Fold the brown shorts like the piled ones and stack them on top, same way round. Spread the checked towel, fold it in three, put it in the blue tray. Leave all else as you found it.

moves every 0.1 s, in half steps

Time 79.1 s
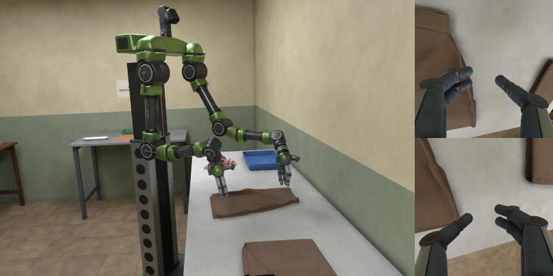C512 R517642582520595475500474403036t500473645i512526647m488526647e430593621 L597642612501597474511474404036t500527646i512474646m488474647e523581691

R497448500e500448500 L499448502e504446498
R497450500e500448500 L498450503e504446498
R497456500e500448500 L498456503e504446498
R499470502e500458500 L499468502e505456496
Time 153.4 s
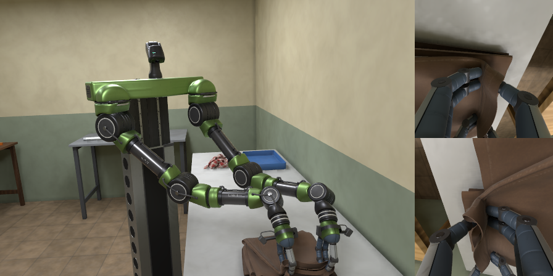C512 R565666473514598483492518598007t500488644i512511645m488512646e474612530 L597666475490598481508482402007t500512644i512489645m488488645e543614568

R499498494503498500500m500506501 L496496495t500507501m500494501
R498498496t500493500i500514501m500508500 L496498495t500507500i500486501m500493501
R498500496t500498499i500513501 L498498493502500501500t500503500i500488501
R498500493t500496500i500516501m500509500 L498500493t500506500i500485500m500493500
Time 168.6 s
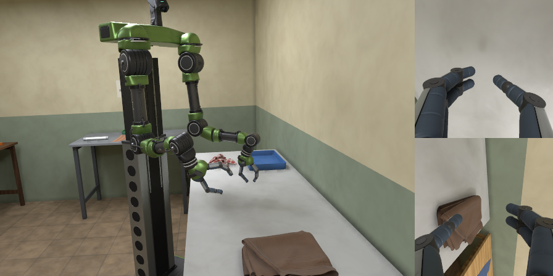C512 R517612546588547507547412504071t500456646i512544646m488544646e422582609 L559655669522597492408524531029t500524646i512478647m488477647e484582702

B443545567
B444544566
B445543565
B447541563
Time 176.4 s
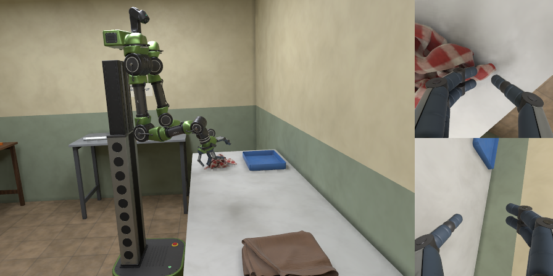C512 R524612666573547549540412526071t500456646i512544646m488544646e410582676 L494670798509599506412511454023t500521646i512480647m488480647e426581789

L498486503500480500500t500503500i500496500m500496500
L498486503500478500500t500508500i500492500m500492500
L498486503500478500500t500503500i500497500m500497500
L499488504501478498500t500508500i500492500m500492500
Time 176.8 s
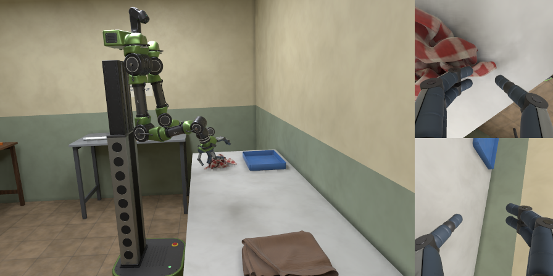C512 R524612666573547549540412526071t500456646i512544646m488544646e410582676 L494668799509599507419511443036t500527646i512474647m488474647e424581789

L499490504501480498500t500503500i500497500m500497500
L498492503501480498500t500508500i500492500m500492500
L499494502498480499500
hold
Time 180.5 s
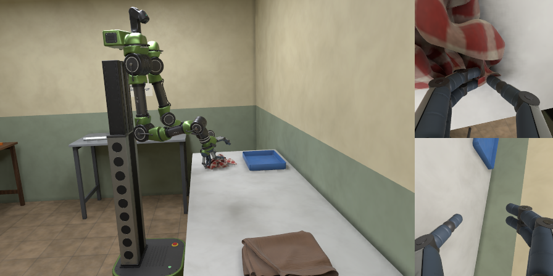C512 R524612666574547549540412526071t500456646i512544646m488544646e411582676 L496676801502600504455505411010t500513643i512486645m488484646e429580791

L501506506503500500500t500496499i500504499m500506498
L501506506t500487494i500511496m500513495
L501508508504500498500t500478488i500518492m500519491
Lt500479488i500517492m500518492
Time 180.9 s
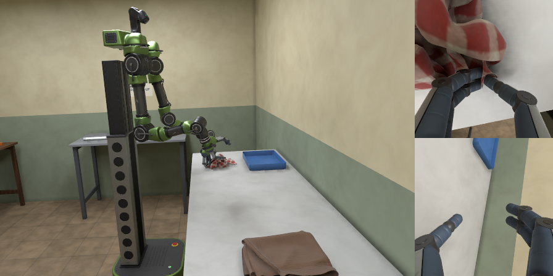C512 R524612666573547549540412526071t500456646i512544646m488544646e411582676 L497677802503600506455506411000t500507641i512492644m488491644e430580792

L499502504504500498500t500481489i500515493m500516493
Lt500482490i500515494
L499500502
Lt500483491
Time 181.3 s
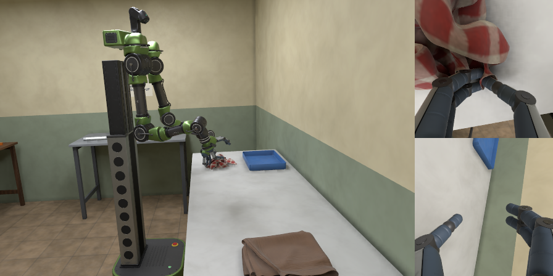C512 R524612666574547549540412526071t500456646i512544646m488544646e411582676 L497677803504600507455508411000t500505640i512492644m488494643e429580791

Li500516493
Lm500514493
hold
Li500517492
hold
hold
Lt500484491
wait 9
L499496502504504498500
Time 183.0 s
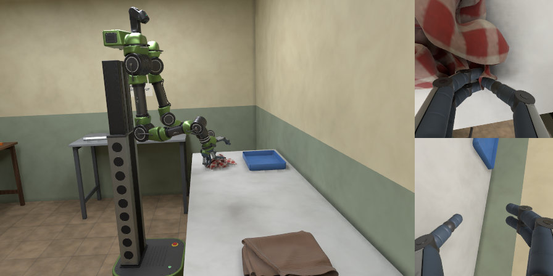C512 R524612666574547549540412526071t500456646i512544646m488544646e411582676 L497677803504600508455508411000t500504640i512492644m488494644e429580791

L500488500508508496500
L502474497512510494500
L506460495510510493500
L509448494510510493500
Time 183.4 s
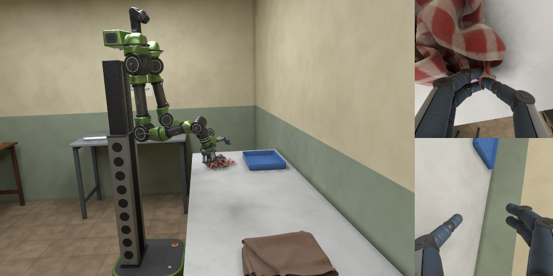C512 R524612666573547548540412526071t500456646i512544646m488544646e411582676 L498672802508599513450516415000t500504640i512492644m488494644e426581790

L510440493510510493500m500515493
L512436494512510494500
L513434492513510492500t500484491
L514436491514512488500
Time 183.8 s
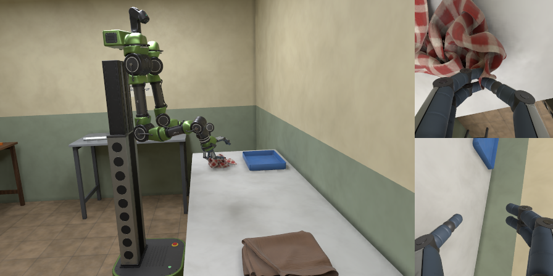C512 R524612666574547549540412526071t500456646i512544646m488544646e410582676 L500662801512597519447523419000t500504640i512492644m488494644e421582788

L516436489516516485500
L517434488517520480500
L521430486519520479500
L523426483519520479500
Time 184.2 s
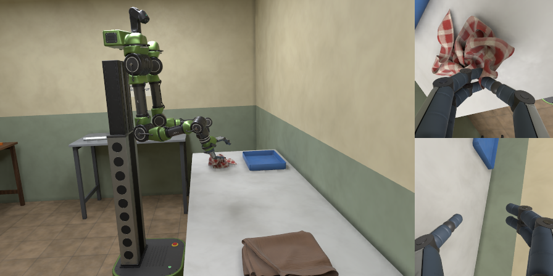C512 R524612666574547549540412526071t500456646i512544646m488544646e411582676 L504649799527592528441539429000t500504640i512492644m488494644e415582787

L527424478520520480500
L528422476520520480500
L531418476519520479500
L532416474519520479500
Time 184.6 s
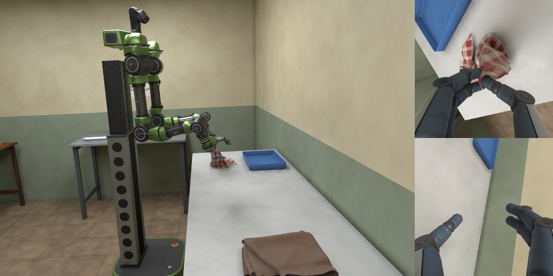C512 R524612666573547549540412526071t500456646i512544646m488544646e411582676 L510635795541584534439554442000t500504640i512492644m488495644e412582786

L533414473519520479500
L533414470519520479500
L535414471519520479500
L533414470519520479500
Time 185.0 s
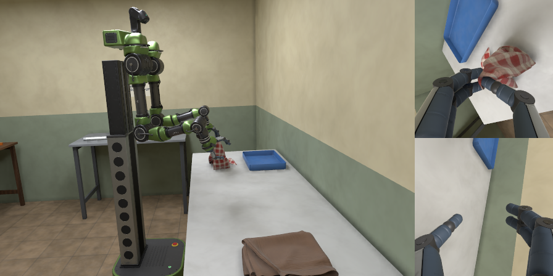C512 R524612666574547549540412526071t500456646i512544646m488544646e411582676 L517619790556574537440567457000t500504640i512492644m488495644e412582786

L533412470519518479500
L534412468516518479500
L535410467513518477500
L537408465511520476500
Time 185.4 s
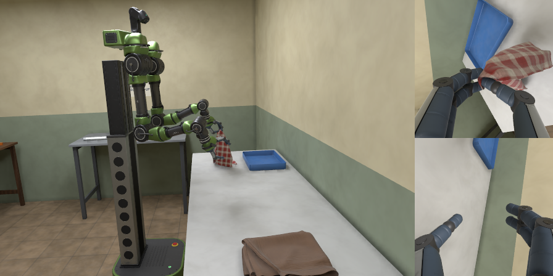C512 R524612666574547549540412526071t500456646i512544646m488544646e411582676 L524604784569562537446578470000t500504640i512492644m488495644e414582786

L538406463509520474500
L539402462509518474500
L540400460509518474500t500484491i500517492
L540402457509518474500
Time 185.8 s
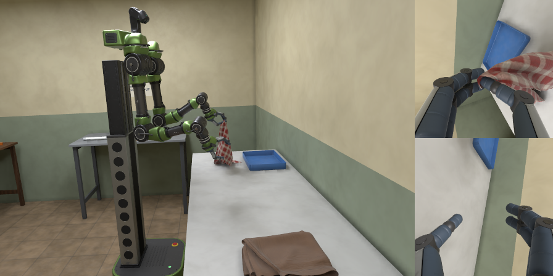C512 R524612666574547549540412526071t500456646i512544646m488544646e411582676 L531586777581549532455587480000t500503640i512492644m488495643e419582785

L541402456509518474500m500514493
L538406456509518474500
L535408457509520474500
L533412460509520474500
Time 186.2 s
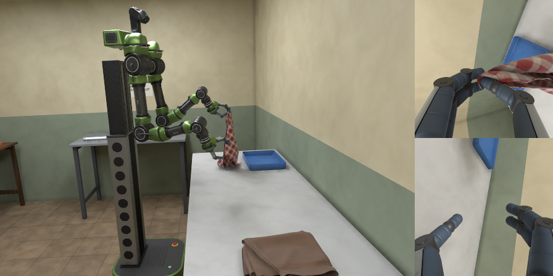C512 R524612666573547549540412526071t500456646i512544646m488544646e410582676 L539569769591534524467594490000t500503640i512492644m488495644e425581782

L530416460509518474500
L529420459507514478500
L527420458503512482500
L527420455502512484500
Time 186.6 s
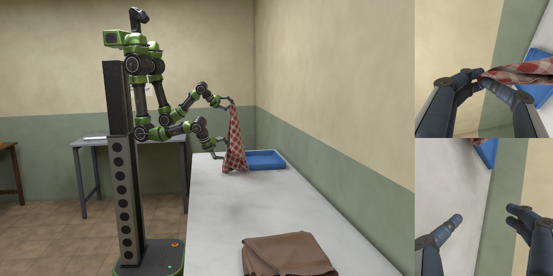C512 R524612666574547549540412526071t500456646i512544646m488544646e410582676 L544557762596523517478597496000t500503640i512493644m488495644e431580779

L527420455501510486500
L525420454501510486500
L525420454501510486500
L523426457501510486500
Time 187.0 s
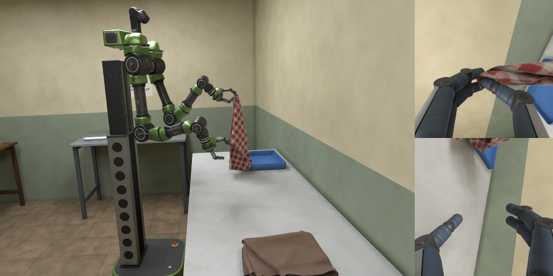C512 R524612666574547549540412526071t500456646i512544646m488544646e410582676 L550541753599513511487599498000t500503640i512493644m488495644e440577774

L520432460501510486500
L517440465501510486500
L513450470502510487500
L510464477502510487500
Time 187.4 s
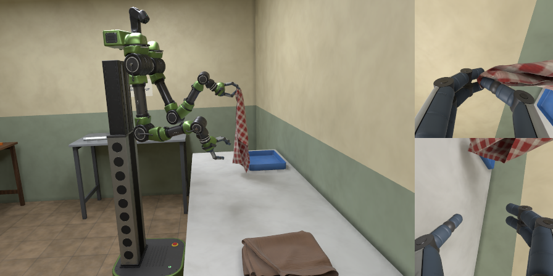C512 R524612666574547549540412526071t500456646i512544646m488544646e410582676 L553531746600505505495600500000t500503640i512493644m488495644e446574770

L505474486501508488500
L502486494500506490500
hold
hold
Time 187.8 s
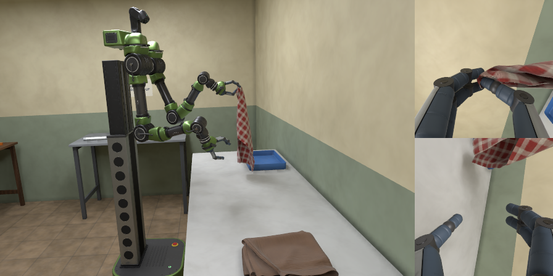C512 R524612666574547549540412526071t500456646i512544646m488544646e410582676 L554528745600500502500600500000t500503640i512493644m488495644e446574770

L496498502
hold
hold
hold
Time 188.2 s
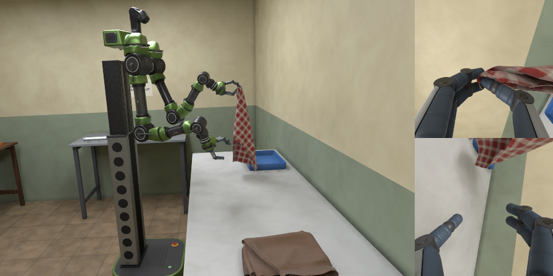C512 R524612666573547549540412526071t500456646i512544646m488544646e410582676 L554528745600500502500600500000t500503640i512493644m488495644e446574770

hold
L498498503
hold
hold
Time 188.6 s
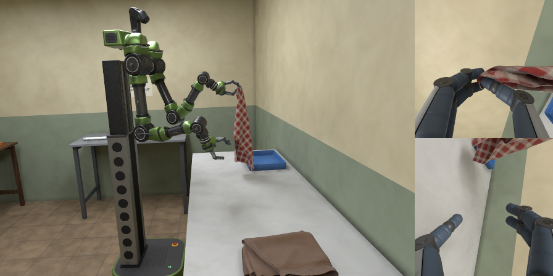C512 R524612666574547549540412526071t500456646i512544646m488544646e410582676 L554528745600500502500600500000t500503640i512493644m488495644e446574770

hold
hold
hold
hold
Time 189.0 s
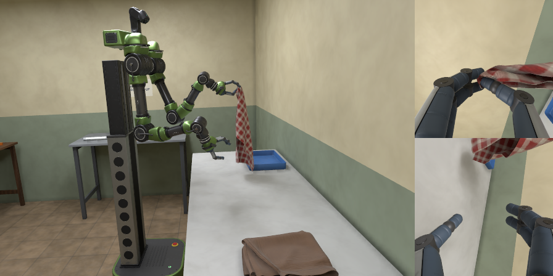C512 R524612666574547549540412526071t500456646i512544646m488544646e410582676 L554528745600500502500600500000t500503640i512493644m488495644e446574770

hold
hold
hold
hold
